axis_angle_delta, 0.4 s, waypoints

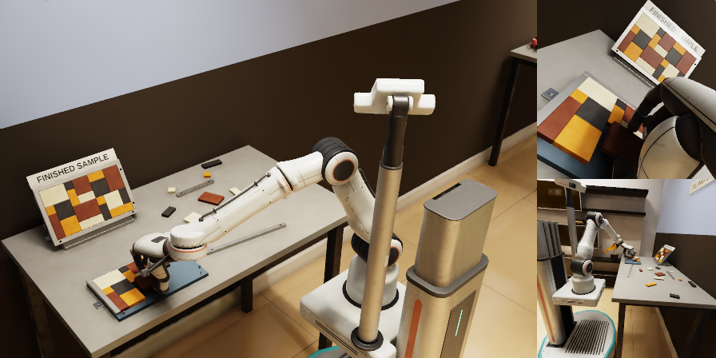R 408 553 882, 19 0 -98, 98 1 19, 27, tips 23 33 155, 23 99 156, 9 64 89, -14 61 79, -31 60 72. Base. Camera -754 1153 1982, 64 -57 -52, -66 -75 2

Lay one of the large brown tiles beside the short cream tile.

position: 0.4 0.3 -1.4; rotation: 0.64 -0.76 -0.03 0.1; gripper: 1.2; thumb: 0.1 1.0 -0.3; index: 0.2 -1.0 -0.3; middle: 0.0 0.0 0.0; ring: 0.0 0.0 0.0; little: 0.1 0.0 0.0
base: 0.0 0.0 0.0
